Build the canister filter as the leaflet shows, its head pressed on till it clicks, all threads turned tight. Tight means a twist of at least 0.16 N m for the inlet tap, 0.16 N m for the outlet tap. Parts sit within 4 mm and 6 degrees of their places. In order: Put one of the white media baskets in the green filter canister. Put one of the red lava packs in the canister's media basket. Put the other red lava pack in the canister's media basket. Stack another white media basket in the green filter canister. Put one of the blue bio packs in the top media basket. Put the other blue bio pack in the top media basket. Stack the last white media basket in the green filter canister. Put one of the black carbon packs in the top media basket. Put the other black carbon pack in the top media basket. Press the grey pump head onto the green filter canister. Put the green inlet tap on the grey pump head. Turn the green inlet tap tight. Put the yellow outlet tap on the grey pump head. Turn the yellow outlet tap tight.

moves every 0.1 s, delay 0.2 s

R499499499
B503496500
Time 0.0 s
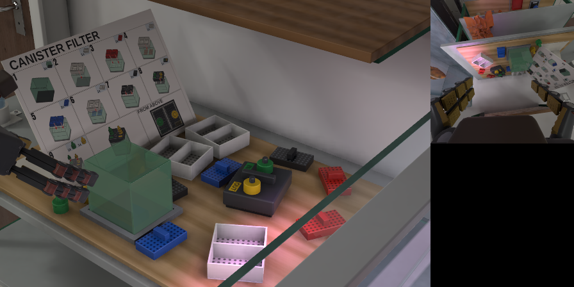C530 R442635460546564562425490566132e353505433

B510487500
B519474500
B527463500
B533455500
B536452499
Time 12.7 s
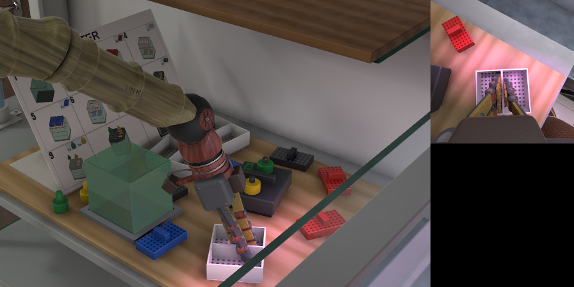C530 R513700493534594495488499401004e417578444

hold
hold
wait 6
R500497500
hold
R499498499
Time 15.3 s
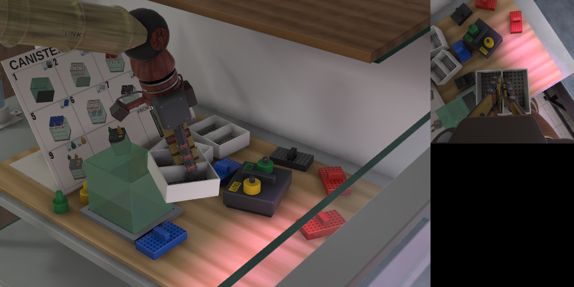C530 R485666514523596514542503409003e397572432

R457494530501479497500
R459497528501480497500
R463499526501481497500
R471503519501485497500
R480506512501490498500
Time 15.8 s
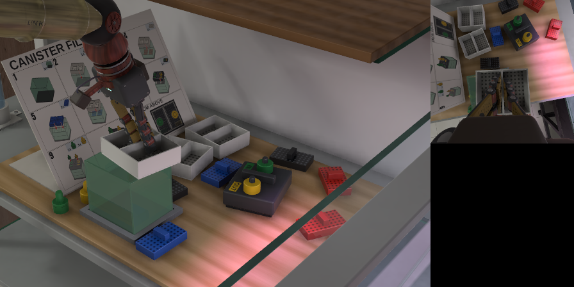C530 R465663529523595523571500429003e391572428

R490506505
R497502501
hold
hold
hold
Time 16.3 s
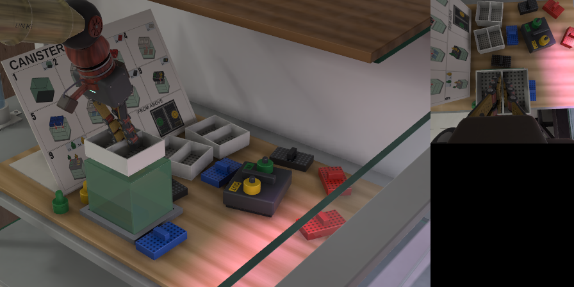C530 R460666532522594526576500436003e391572428

R501500499
R502503499
R502506499
R501508499
R500509498
R500511498
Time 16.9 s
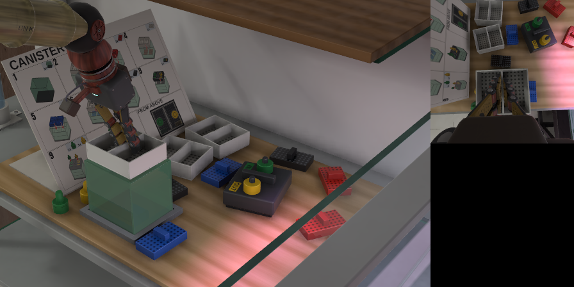C530 R460668533522594526576500436003e392572429

R500516498
R500521498
R500528499
R500532499
R499534498
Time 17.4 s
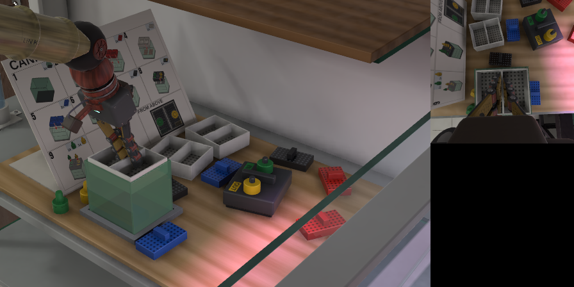C530 R460678532522594526576500435003e394573432

R500531498
R499525498
R500520499
R500513499
R500510498501500500500
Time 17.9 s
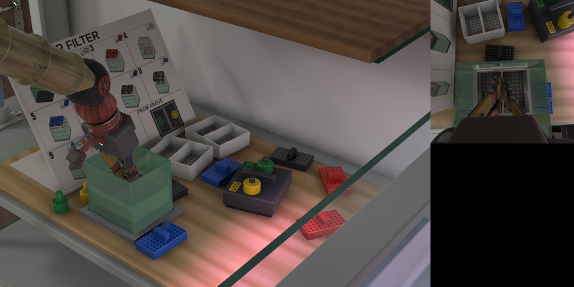C530 R460693532522594526576500436003e397574437

R500505498
R499503498
hold
hold
hold
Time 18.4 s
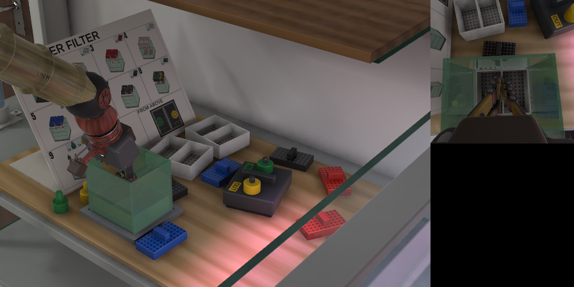C530 R460698532522594526577500436003e398575439

R500498499500500500514
hold
hold
hold
hold
hold
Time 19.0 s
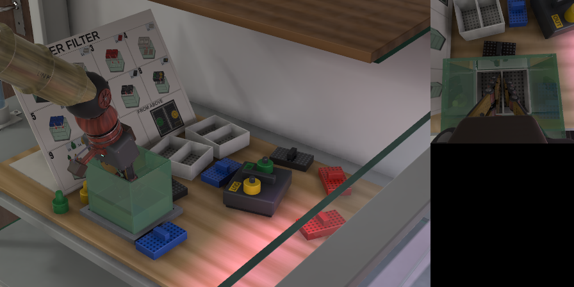C530 R460698532522594526577500436016e398575439

hold
hold
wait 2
R500486499
R500471499
R500453499
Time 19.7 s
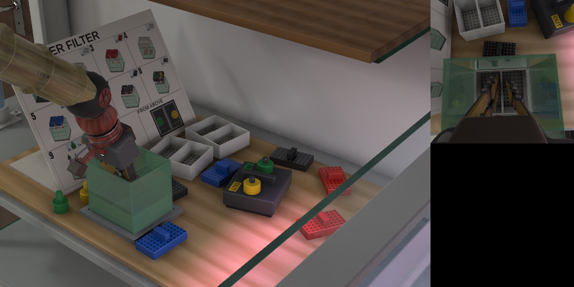C530 R460697532522594526577500436020e398575439

R499445498500500500516
R500442499
R502446499
R512460501501502500500
R524475503503506499500
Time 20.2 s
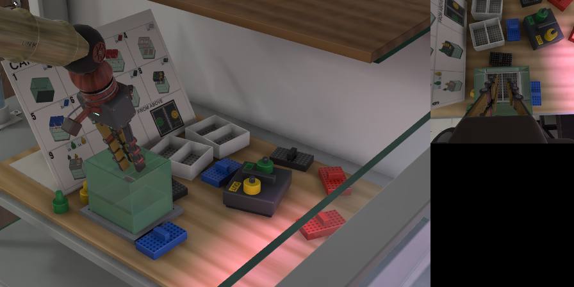C530 R460671532522594527577500436021e392572429

R540491506505510498500
R551500508506512498500
R557506508507513497500
R559509508508513497500
R558510508509513497500
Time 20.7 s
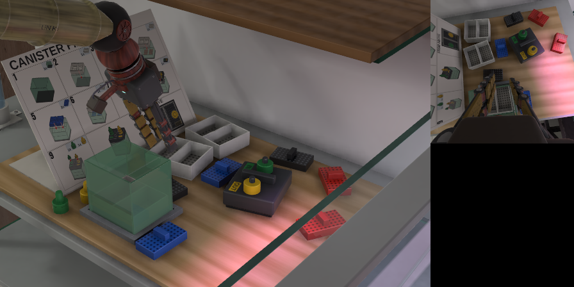C530 R480667536529591530565504424036e398573436

R557510508509513497500
R557511508509513496500
R557512508509513496500
R557512508510513497500
R558511507510513497500
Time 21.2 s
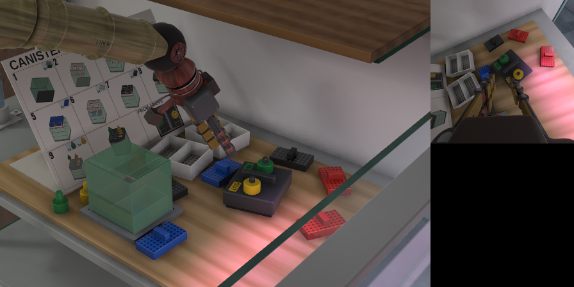C530 R510673540540585535547514413036e412578447

R558512507510512497500
R557512507511512497500
R555512507511511498500
R551510507510511498500
R542508506508508498500
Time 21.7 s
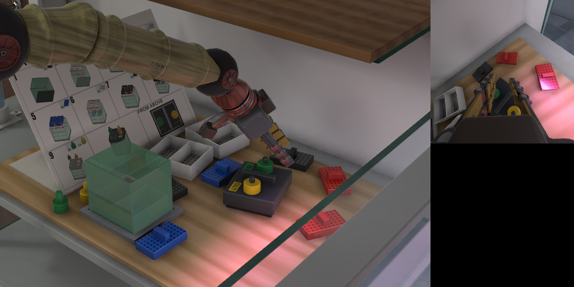C530 R538680544550578539529528408036e428585456

R529505504507506498500
R515501501
R505498499
hold
hold
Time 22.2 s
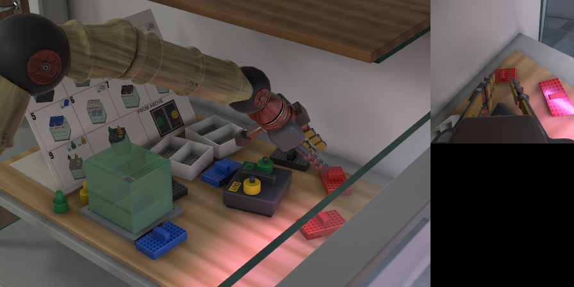C530 R552683546554573541521536409036e436590459

hold
hold
R506505504496501502500
R514512510492502505500
R521518515488503507500
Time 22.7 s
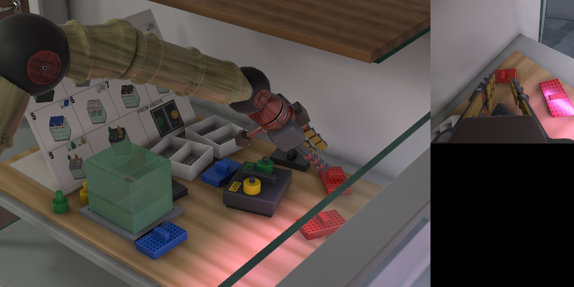C530 R552684547554574540521534408036e437591460

R522518515487503507500
R518514512487503507500
R514510509488503507500
R510507506489502508500
R507505505490501509500
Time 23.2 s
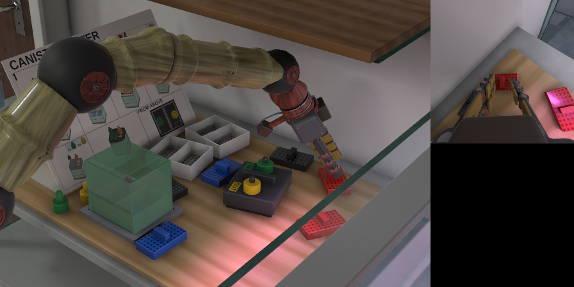C530 R561692553546586522513517402036e448604472

R504500502491501509500
R502495501492501510500
R499493499493500510500
R497496498494500509500
R497504497
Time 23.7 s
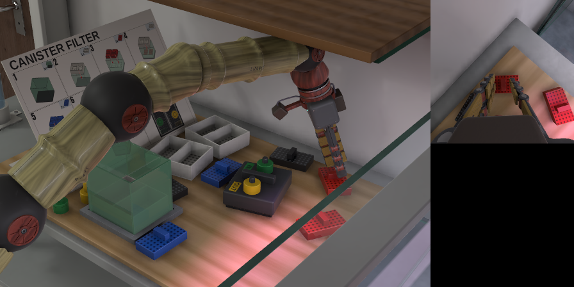C530 R564693556529596505510502400036e462626485

R498510497499500502500
R498509496
R499505497
R499502498
hold
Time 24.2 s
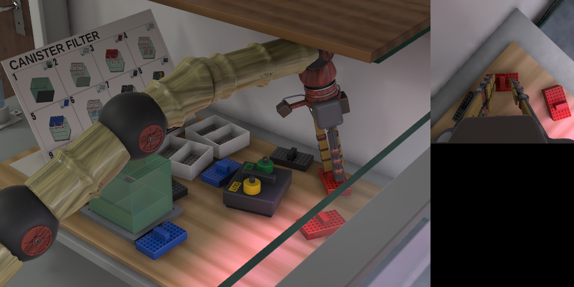C530 R564696555524597502510499400036e465632487

hold
R499500498500500500464
hold
hold
hold
hold
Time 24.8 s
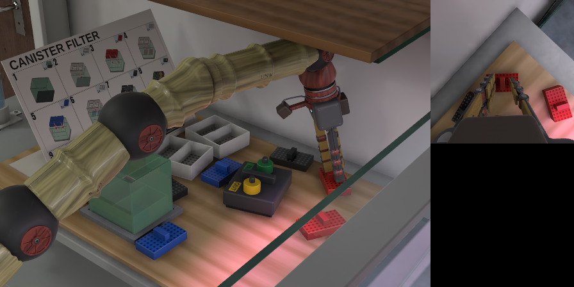C530 R564696556524597502510499400036e465632487

hold
hold
hold
hold
hold
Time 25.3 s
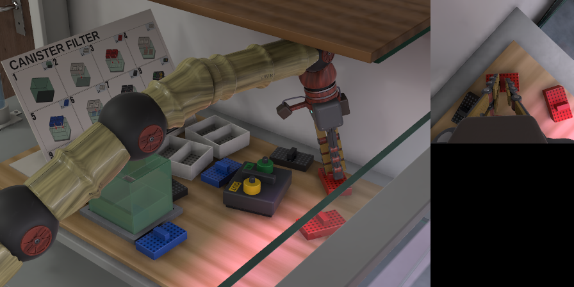C530 R564697555524597502510499400012e465633487

hold
hold
hold
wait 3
R498498497
hold
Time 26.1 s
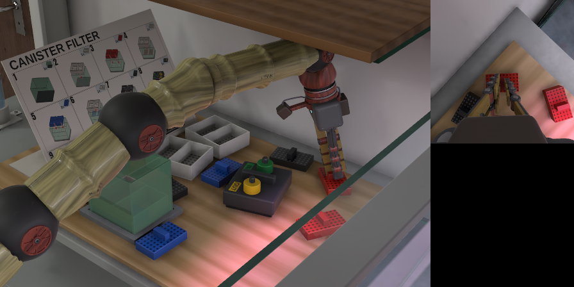C530 R564697556524597502510499400011e465632487

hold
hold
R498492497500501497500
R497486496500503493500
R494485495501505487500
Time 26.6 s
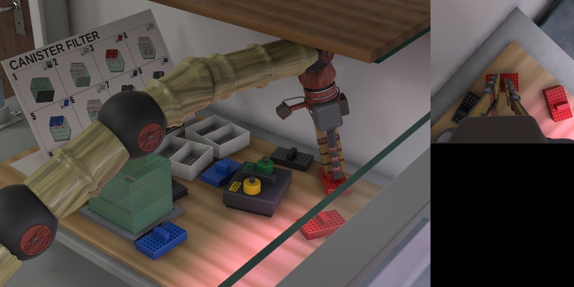C530 R564696555525597501509499400011e464631487

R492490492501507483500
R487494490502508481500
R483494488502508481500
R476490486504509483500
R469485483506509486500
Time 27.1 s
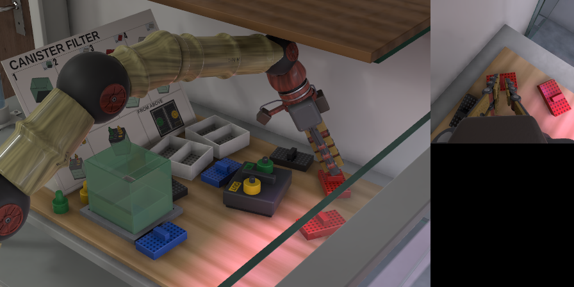C530 R559692552551586499498500400012e448609481

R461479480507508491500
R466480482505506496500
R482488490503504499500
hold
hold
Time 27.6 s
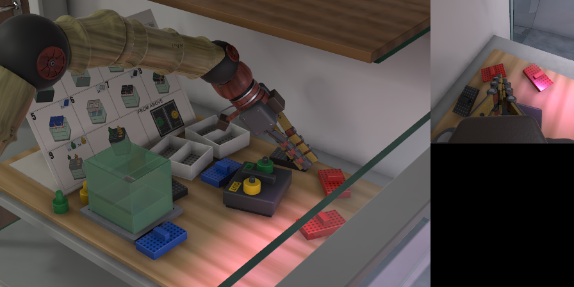C530 R544684544564577500487511401000e432595472

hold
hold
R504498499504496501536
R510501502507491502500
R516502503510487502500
